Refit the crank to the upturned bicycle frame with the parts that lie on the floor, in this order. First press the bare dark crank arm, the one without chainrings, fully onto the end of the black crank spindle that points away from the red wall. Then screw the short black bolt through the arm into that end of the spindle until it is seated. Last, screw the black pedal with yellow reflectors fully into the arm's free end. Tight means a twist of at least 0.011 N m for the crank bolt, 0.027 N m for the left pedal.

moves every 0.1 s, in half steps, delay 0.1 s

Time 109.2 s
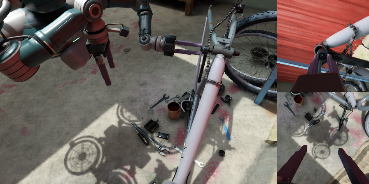C547 R461605363501600501496501400080e418559331 L550611397594503465479586453021e491583467

L500500500388496543500e498502501
L500500500388496543500
L500500500387496541500
L500500500389496540500
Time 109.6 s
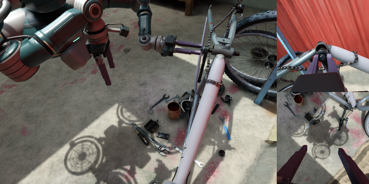C547 R461605363501600501496501400080e418559331 L550611397594503465465516408021e490584468

L500500500387496541500
L500500500393498539479e498502501
L500500500430500525500
hold
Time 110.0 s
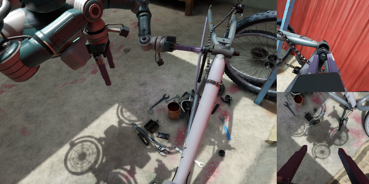C547 R461605363501600501496501400080e418559331 L550611397593503465472445421021e490585468

hold
hold
hold
L500500500508500497500
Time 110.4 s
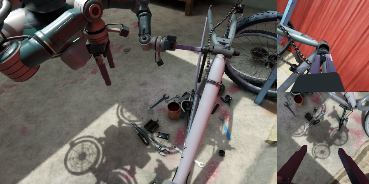C547 R461605363501600501496501400080e418559331 L551611397593503464472444422013e490585468

L500500500544500483500
L500500500586502468500
L500500500607502461500
L500500500613504459500
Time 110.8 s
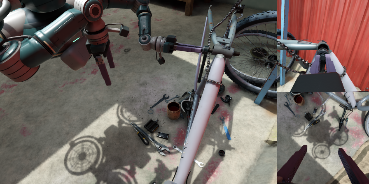C547 R461605363501600501496501400080e418559331 L551611397594503465465494407013e490584468

L500500500615504458500
L500500500612504457500
L500500500612504457500
L500500500615502458500
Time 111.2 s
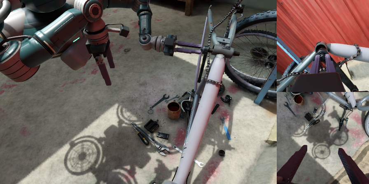C547 R461605363501600501496501400080e418559331 L551611397593503464474573437013e491583468

L499500498615502458500e509490491
L499500498612504457500
L499502498610504458500
L499502498613504459500
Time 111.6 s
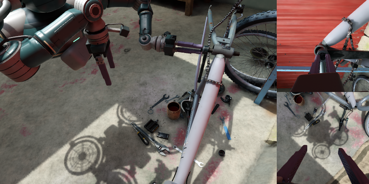C547 R461605363501600501496501400080e418559331 L551611397594503465501599513013e492581466

L499502498613504459500
L500502500613504459500
L500502500615504458500
L500502500613504459500
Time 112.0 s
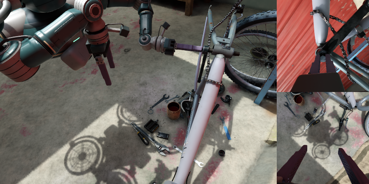C547 R461605363501600501496501400080e418559331 L551611397594503465528554579013e493580466

L500502500613504459500
L500502500613504459500e507488493
L500502500615504458500
L500502500613504459500
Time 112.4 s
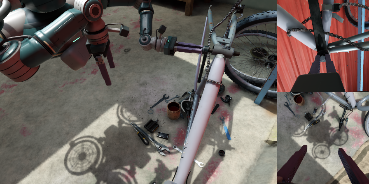C547 R461605363501600501496501400080e418559331 L551611397594503465534470589013e494579465

L500502500613504459500
L500502500613502459500
L500502500613502459500
L500502500605504462510
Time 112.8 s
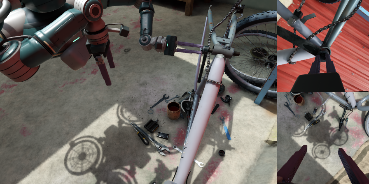C547 R461605363501600501496501400080e418559331 L551611397594503465516408536013e494578464

L500502500569502476508
L500502500526500491500
hold
hold
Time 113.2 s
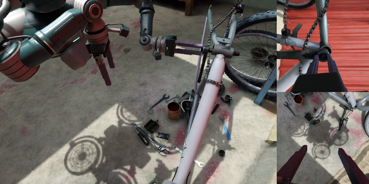C547 R461605363501600501496501400080e418559331 L551611397594503465506400506021e495577463

hold
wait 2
L500500500454500515500
L500500500410498532500
L501500502390496542500
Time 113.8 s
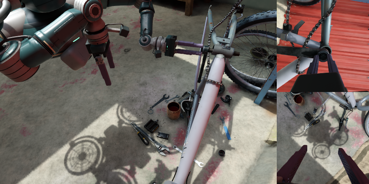C547 R461605363501600501496501400080e418559331 L551611397594503465516408536021e494578464

L500498500387496541500e498504501
L500500500387496541500
L500500500387496541500
L498500501387496541500
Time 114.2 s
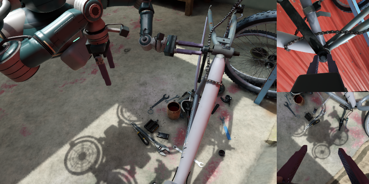C547 R461605363501600501496501400080e418559331 L551611397594503465534471589021e494579465

L498500501385496542500
L500500500387496541500
L500500500387496541500e498504501
L500500500385496542500
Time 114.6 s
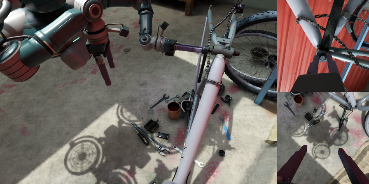C547 R461605363501600501496501400080e418559331 L551611397594503465527555579021e493580466

L500500500387496541500
L500502500387496541500
L500500500387496541500
L500500500387498541500
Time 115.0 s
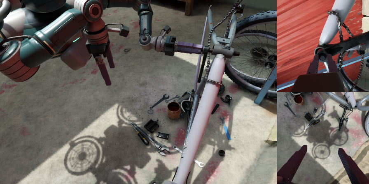C547 R461605363501600501496501400080e418559331 L551611397594503465501599512021e492582466

L500500500387498541500e498500501
L500500500387496541500
L500498500388496543500
L498500501388496543500
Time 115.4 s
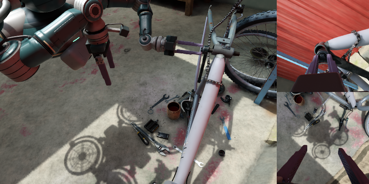C547 R461605363501600501496501400080e418559331 L551611397594503465474573436021e491583467

L500500503387496541500
L500500500387496541500
L500500500387498541500
L500500500387498541500e498504501
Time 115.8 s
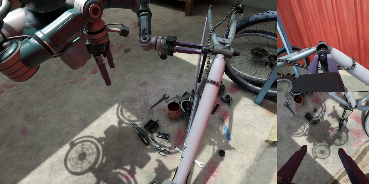C547 R461605363501600501496501400080e418559331 L551611397594503465465494407021e490584468

L500500500395496538479
L500500500433498526500
hold
L500500500
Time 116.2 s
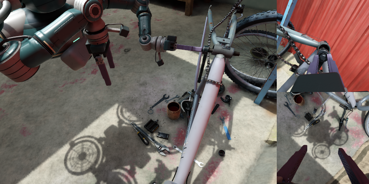C547 R461605363501600501496501400080e418559331 L551611397594503465472444422017e490585468

hold
R500500500
L501500502508500497500
L501500502544500483500
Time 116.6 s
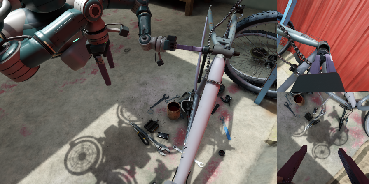C547 R461605363501600501496501400080e418559331 L551611397593503465472445421013e490585468

L501500502587502467500
L501500502609504459500
L500500500613504459500
L500500500612502457500
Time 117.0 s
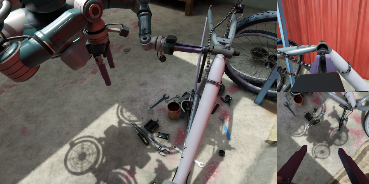C547 R461605363501600501496501400080e418559331 L551611397593503464464517408013e490584468

L500500500612504457500e507490493
L502500499615504458500
L502500499613504459500
L502500499612504457500
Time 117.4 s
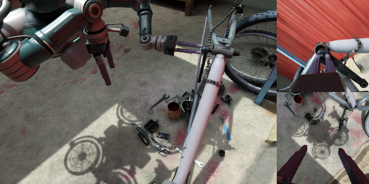C547 R461605363501600501496501400080e417559331 L551611397594503465479586454013e491582467

L502500499612504457500
L502500499615502458500
L502502499613502459500
L502502499612504457500
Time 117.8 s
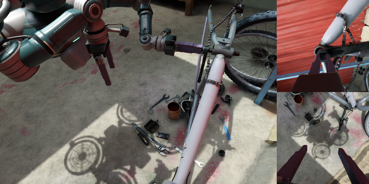C547 R461605363501600501496501400080e417559331 L551611397594503465509594533013e492581466

L502502499613504459500
L500502500613504459500e507490493
L500502500613504459500
L500502500613504459500
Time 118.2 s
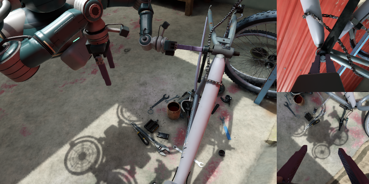C547 R461605363501600501496501400080e417559331 L551611397594503465532535588013e493580465

L500502500613504459500
L500502500613504459500
L501502502615502458500
L501502502615502458500
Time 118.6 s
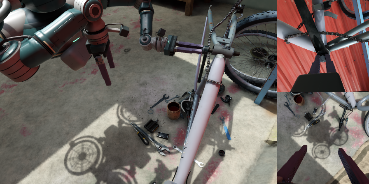C547 R461605363501600501496501400080e417559331 L551611397594503465531451581013e494579465

L501502502613504459500
L501502502613504459500e505488494
L501502502607502461510
L501502502570500475508
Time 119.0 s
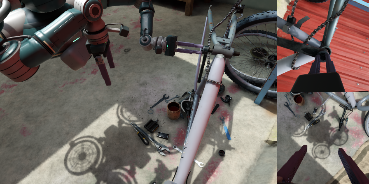C547 R461605363501600501496501400080e418558331 L551611397594502465509402518013e495577463

L501502502527500490500
hold
hold
hold
hold
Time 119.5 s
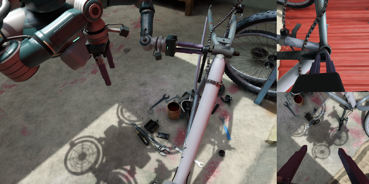C547 R461605363501600501496501400080e417559331 L551611397594502465504400506013e495577463

hold
L500498500492500503500
L499498498454498518500
L500500500413498533500
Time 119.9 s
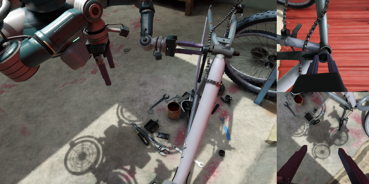C547 R461605363501600501496501400080e417558331 L552611397594503465507401511021e495577463

L500500500391498541500
L500500500387496541500
L500500500387496541500
L500500500387496541500
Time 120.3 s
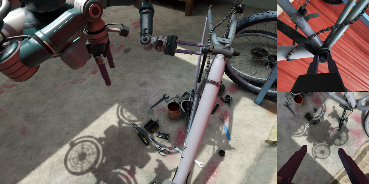C547 R461605363501600501496501400080e417558331 L551611397594503465530442576021e494579465

L500500500387496541500
L500500500387496541500e500502500
L500500500387496541500
L500498500387496541500
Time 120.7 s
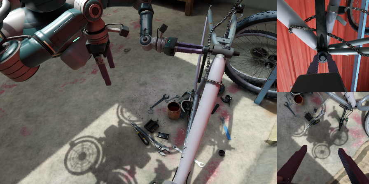C547 R461605363501600501496501400080e417559331 L552611397594503465533526591021e493580465

L500500500387498541500
L500500500387496541500
L500500500387496541500
L499500498387496541500
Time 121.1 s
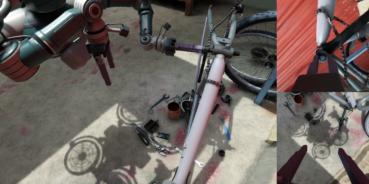C547 R461605363501600501496501400080e417559331 L552611397594503465512590541021e492582466

L498500501388498543500
L498500501388498543500e498500504
L501500502387496541500
L502500499387496541500
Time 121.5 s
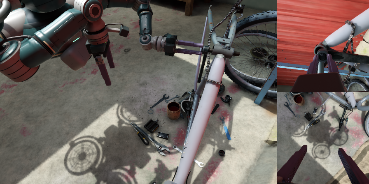C547 R461605363501600501496501400080e417559331 L551611397593503465482591462021e491582467

L500500500388496543500
L498500501387496541500
L498500501389496540500
L500500500387496541500e498502501
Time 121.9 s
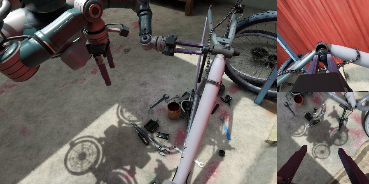C547 R461605363501600501496501400080e418559331 L551611397594503465466526410021e490584468

L500500500387498541500
L501500502393498539479
L500502500433498526500
hold
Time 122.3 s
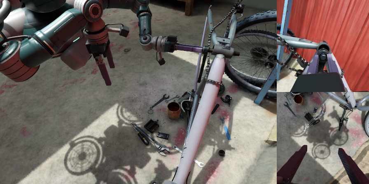C547 R461605363501600501496501400080e417559331 L551611397594503465471448420020e490585468

hold
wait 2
L501502502500500500500
hold
hold
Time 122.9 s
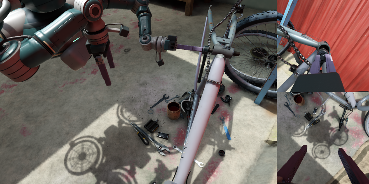C547 R461605363501600501496501400080e417559331 L551611397594502465472443422013e490585468

L501502502546502485500
L501502502592502467500
L501502502613502459500
L501502502615502458500
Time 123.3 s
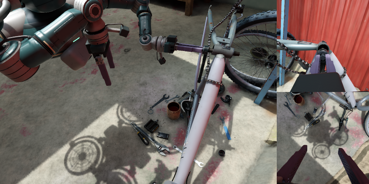C547 R461605363501600501496501400080e418559331 L551611397594502465465494407013e490584468

L501502502617504458500
L501502502616504459500e508488494
L501502502613502459500
L501502502615502458500
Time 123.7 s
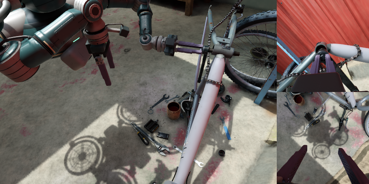C547 R461605363501600501496501400080e417559331 L551611397593503465473572436013e491582467

L501502502616504456500
L501502502613504459500
L501502502615502458500
L501502502615502458500
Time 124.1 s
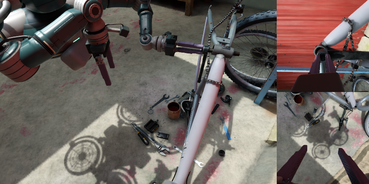C547 R461605363501600501496501400080e418559331 L552611397594503465501599513013e492582467

L501500502613504459500e507488493
L501500502613504459500
L501500502614504456500
L501500502614504456500
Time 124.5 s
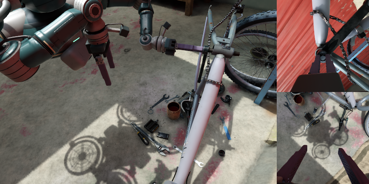C547 R461605363501600501496501400080e418559331 L552611397594503465528554579013e493580465

L501500502613504459500
L501500502611504460500
L501500502615504458500
L501500502606502459500
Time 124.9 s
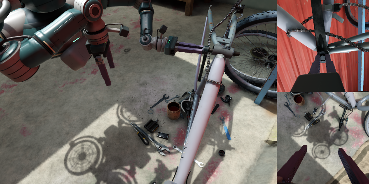C547 R461605363501600501496501400080e417559331 L552611397594503465534471589013e494579465

L501500502569502473500
hold
hold
hold
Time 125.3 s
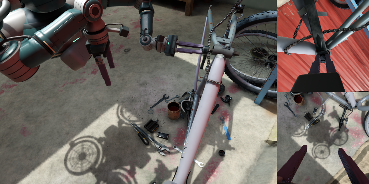C547 R461605363501600501496501400080e417559331 L552611397594503465530442576013e494579465

L501500502489498505500
L501500502475498510500
L500500500468498510500
L499502498468500510500
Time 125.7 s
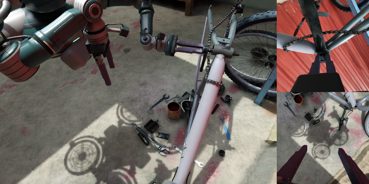C547 R461605363501600501496501400080e417559331 L552611397594503465532455583013e494579465

L500502497469500512500
L500502497471500511513
L500502497481500508500
hold
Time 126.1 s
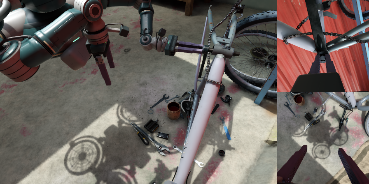C547 R461605363501600501496501400080e417559331 L552611397594503465534474590013e493579465

hold
L500500497500500500500
hold
L500498500
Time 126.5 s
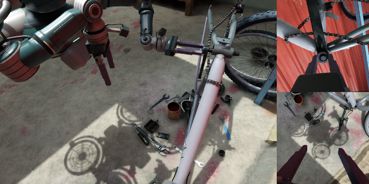C547 R461605363501600501496501400080e417559331 L552611397594503465534475590026e493579465

L495498503
L489500505
L477500509
L467500512
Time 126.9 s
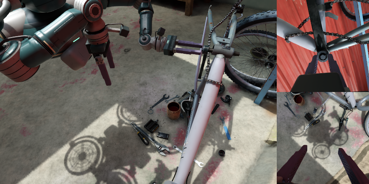C547 R461605363501600501496501400080e417559331 L549611398594503465535475590026e493579466

L463498514
L466500514e498496504
L475500510
L485498506
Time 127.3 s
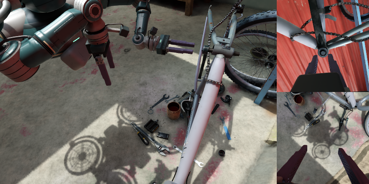C547 R461605363501600501496501400080e417559331 L542611401594503465535475590026e492578468

L492500503
hold
hold
hold
L500510500500498503500
